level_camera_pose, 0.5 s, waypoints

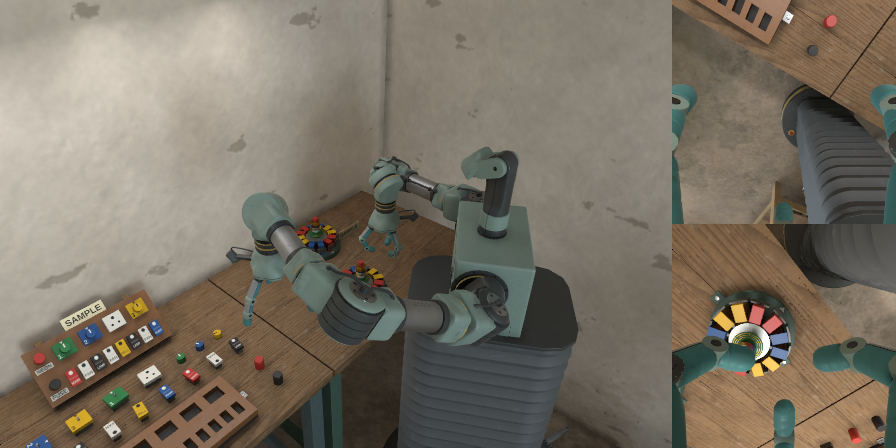R 125 933 1266, 0 100 0, -41 0 -91, 50, tips 0 -33 134, 29 16 134, -29 17 134. L -152 779 872, 0 100 0, -29 0 96, 142, tips 0 82 147, 71 -41 147, -71 -41 147. Base. Camera 1159, -1 55 84, 100 2 0
R531733567500600500459500409050t500500500i500500500m500500500 L462695468500600500471500596142t500500500i500500500m500500500 B500500500

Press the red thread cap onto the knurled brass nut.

done
